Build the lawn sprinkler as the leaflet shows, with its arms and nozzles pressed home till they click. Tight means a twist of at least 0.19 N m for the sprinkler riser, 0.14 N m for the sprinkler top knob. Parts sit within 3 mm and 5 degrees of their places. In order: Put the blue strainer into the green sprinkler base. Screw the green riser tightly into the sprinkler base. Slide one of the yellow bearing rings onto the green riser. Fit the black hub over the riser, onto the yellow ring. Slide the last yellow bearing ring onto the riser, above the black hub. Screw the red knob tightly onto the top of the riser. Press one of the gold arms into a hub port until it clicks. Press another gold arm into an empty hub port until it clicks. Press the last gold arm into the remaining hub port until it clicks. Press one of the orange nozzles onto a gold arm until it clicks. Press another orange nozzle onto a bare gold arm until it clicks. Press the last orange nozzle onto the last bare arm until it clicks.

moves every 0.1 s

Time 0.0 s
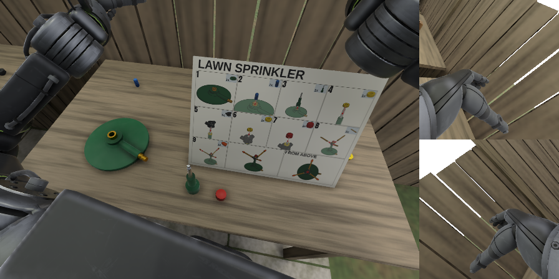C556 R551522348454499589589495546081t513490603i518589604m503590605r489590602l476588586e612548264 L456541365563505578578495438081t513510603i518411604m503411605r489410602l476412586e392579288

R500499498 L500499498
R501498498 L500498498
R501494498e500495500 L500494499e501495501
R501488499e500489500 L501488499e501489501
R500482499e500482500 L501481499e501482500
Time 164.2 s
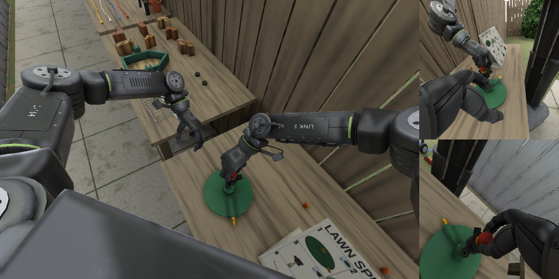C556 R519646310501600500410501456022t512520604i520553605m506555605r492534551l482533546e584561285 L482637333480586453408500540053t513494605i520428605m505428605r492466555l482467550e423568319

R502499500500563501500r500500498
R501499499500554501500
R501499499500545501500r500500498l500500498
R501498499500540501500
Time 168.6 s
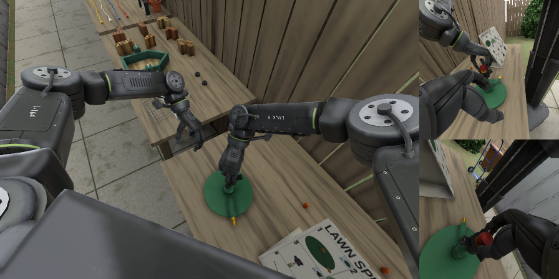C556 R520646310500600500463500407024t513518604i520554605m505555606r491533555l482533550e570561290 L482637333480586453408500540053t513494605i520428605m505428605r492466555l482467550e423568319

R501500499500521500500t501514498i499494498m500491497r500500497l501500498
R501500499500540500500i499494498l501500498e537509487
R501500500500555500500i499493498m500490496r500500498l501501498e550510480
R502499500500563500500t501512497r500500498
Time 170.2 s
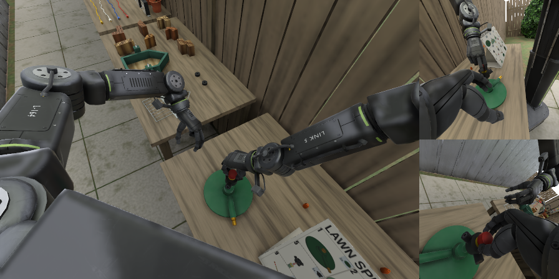C556 R519646310500600500418500558022t513519604i520553605m505554606r492535547l482535543e580541286 L482637332480586453408500540053t513494605i520428605m505428605r492466555l482467550e423568319

R503499499501541500500t501510498i499493498e509516498
R502500499501552500500t501511498m499489496e518537495
R502500498500561500500t500512497e522558491
R503500497499564500500m500491496e515572488
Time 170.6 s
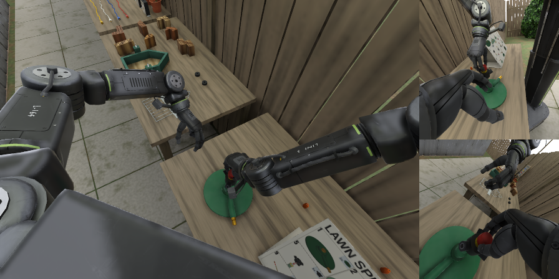C556 R519646310499600501467499594022t513519604i520553605m505553606r492536547l482535543e585551285 L482637333479586453408500540053t513494605i520428605m505428605r492466555l482467550e422568319

R504500497499565500500
R502500496499564500500t500510498i499495499m500492497e463520513
R502500496500549499500t500504499i499497499m499496498e453489521
R502500497501528499500t499499500i500499500m499499500e463481517
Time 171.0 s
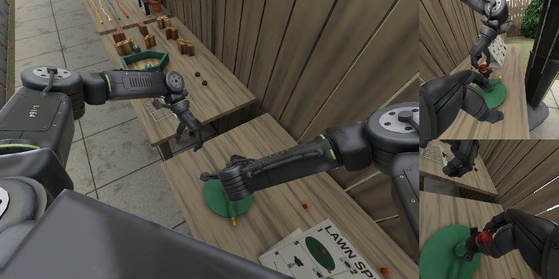C556 R520646310500600499534501594023t514519604i521554606m505555606r492536547l482535543e578563287 L482637332480586453408500540053t513494605i520428605m505428605r492466555l482467550e423568318

R502500497501509499500t499498500i500500499m499500500
R502500497501498500500t500497500i500501500m500501500
R501500498500479501500t500497500i499501499m500501499
R500500499500458501500t500495500i499503499m500504499e528491491
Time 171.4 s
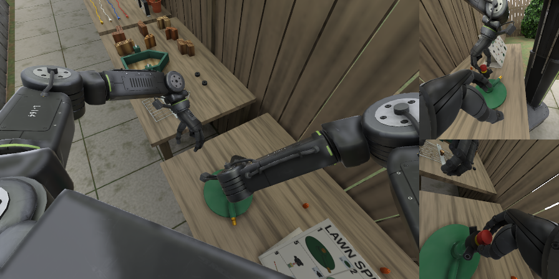C556 R520646310501600500525500597028t514516604i521557605m505557606r492536547l482535543e575560288 L482637332479586453408500540053t513494605i520428605m505428605r492466555l482467550e423568319

R499499499500443501500i499507499m500508499r500499501l500499503e546500481
R500499499501436501500t499499500i499507500m500507500r500498505
R500498499501435501500t499501500m500504500r500499504l501499505e529475488
R500498499501434501500i500501500r500499506
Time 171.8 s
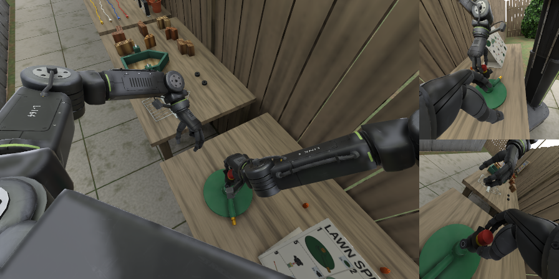C556 R519646310501600500454500589037t513514604i520565605m505564606r492534551l482533547e588556283 L481637333479586453408500540053t513494605i520428605m505428605r492466555l482467550e422568319

R500498499500434501500i500499500l501499503
R500499498500434501500t500501500m500499499r500500504l500499502
R501498498500434500500r500500502
R501498498500434500500l500500501e471485512
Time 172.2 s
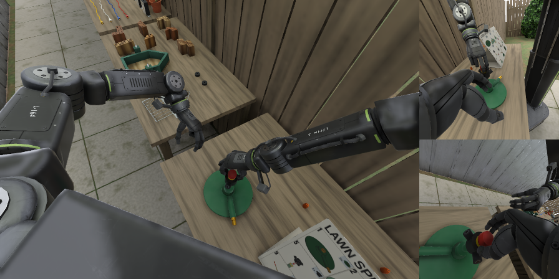C556 R519646310500600501405500530035t513515604i520563605m505563605r492534555l482532550e585545285 L482637333479586453408500540053t513494605i520428605m505428605r492466555l482467550e422568319

R501498498500434500500e474500511
R503499497499434499500e481518509
R504500497499434499500e487532506 Le502500501
R505500498499435498500i500499500e487541505 Le502499501
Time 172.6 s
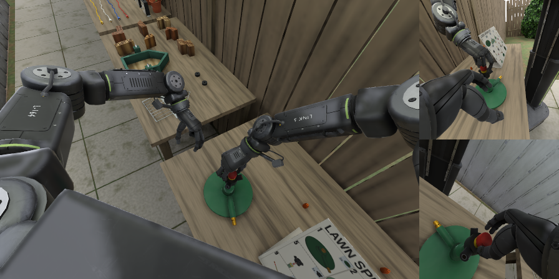C556 R518646309498600500412499453036t513515604i520563605m505563605r492534555l482533550e578548288 L482637333480586453408500540053t513494605i520428605m505428605r492466555l482467550e422568319

R505500499500435498500i500496500m500496500e482546504
R504500499500437498500i500496500e474542504
R504500499500453498500i500496500e477529503
R503500499500474498500i500496500m500496500
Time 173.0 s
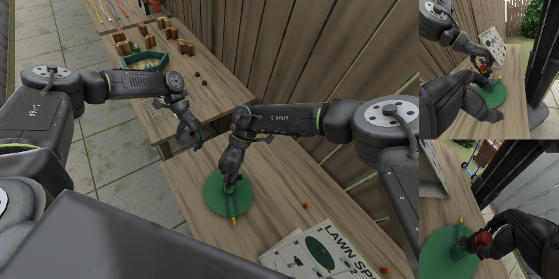C556 R519646309499600500460499409031t513515604i520559605m505559605r492534555l482533550e571562289 L482637332480586453408500540053t513494605i520428605m505428605r492466555l482467550e423568319

Ri500496500
Ri500496500m500496500
Rt500499500i500496500m500496500
Ri500496500m500501500
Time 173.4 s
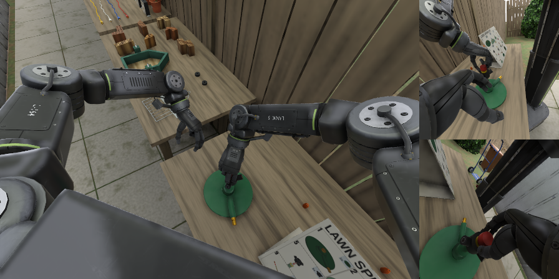C556 R520646310500600500464500407028t513515604i520555605m505556605r492534555l482533550e570563290 L482637333480586453408500540053t513494605i520428605m505428605r492466555l482467550e423568319

Rt500502500i500499500m501500500
Rt500507499i499498499m500498499r500500499l500500499
Rt501512498i499496498m500495498r500500498l500500498
R501499499500502500500t501513497i499494498m500494498r500500497l501500498
R501499498500512500500m500494498l501500498
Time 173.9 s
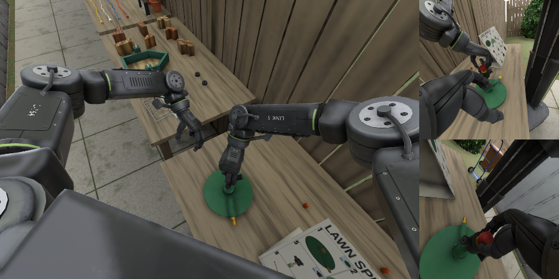C556 R520646310501600500463500407023t513520604i520555605m505556605r492534553l482533548e570563289 L482637333480586453408500540053t513494605i520428605m505428605r492466555l482467550e423568319

R500499498501531500500t500511498i499493498m500493498r500500498l501501498
R501499498501548500500r500500498e541503486
R501499499501559501500r500500498l500500498
R501499499500564501500t501510498r500500498l500500498
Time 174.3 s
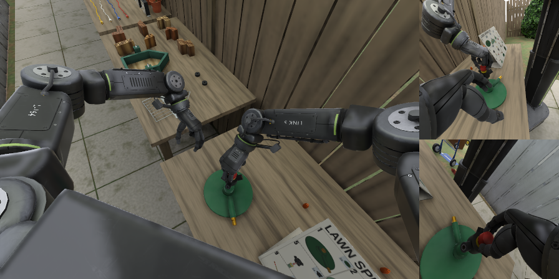C556 R520646309501600500425501434022t512521604i520554605m505556605r492534551l483533546e581563286 L482637332480586453408500540053t513494605i520428605m505428605r492466555l482467550e423568319

R501499500500565501500
R501499500500560501500t503510498m499492498r500500498l500500498
R501499500501549501500
R501499499501538501500
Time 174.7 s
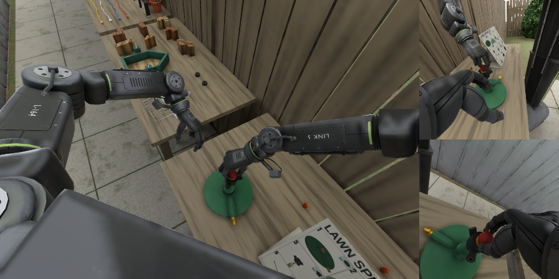C556 R519647310501600500400501500022t513521604i520554605m505556605r492534549l482533544e590554283 L482637333480586453408500540053t513494605i520428605m505428605r492466555l482467550e423568319

R501499499500532501500m500492497r499501499l500501499
R501499499500529501500e473469511
R501499499500530501500e480478507
R502499499501531499500e488489504
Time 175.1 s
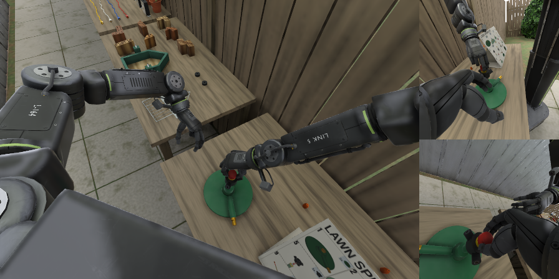C556 R519646310499600500407499537022t513520604i520554605m505555605r491534548l482534543e582542286 L482637332479586453408500540053t513494605i520428605m505428605r492466555l482467550e423568319

R503499499500531499500i499494499m500494498r500501499l500501500
R503499499500531499500e498501501
R502499499500539500500e506512499
R501499499500551500500e515532496
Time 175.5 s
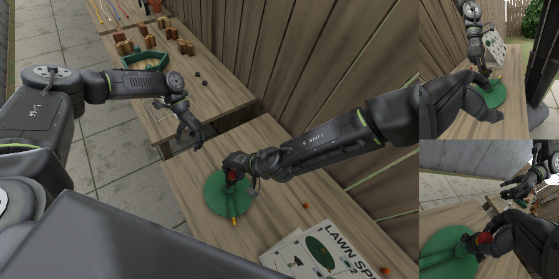C556 R519646310500600500428499570022t514520604i520554605m505555605r491535547l482535543e581543286 L482637333480586453408500540053t513494605i520428605m505428605r492466555l482467550e423568319

R502499499500560500500t499511497m500493497r500501500e521557491
R503500498500564500500e516572488
R504500497499565499500
R502500497499565499500t501510498i499495499m499494498e466526511
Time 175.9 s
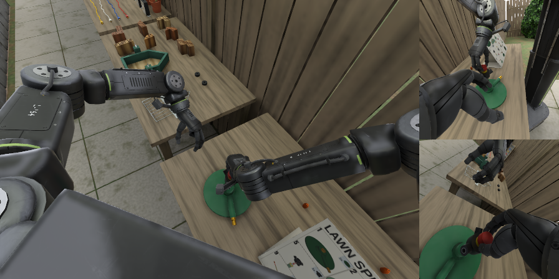C556 R519646310500600500494500600022t513520604i520554606m506556605r492536547l482535543e586563283 L482637333480586453408500540053t513494605i520428605m505428605r492466555l482467550e423568319

R502500497500550499500t500504499i500497499m500497499e454492520
R502500498502529499500t499499500i500499500m500499500
R502500498502510500500t499498500i499500500m501500500e482487508
R503500498501499500500t499497500i499501500m500501500
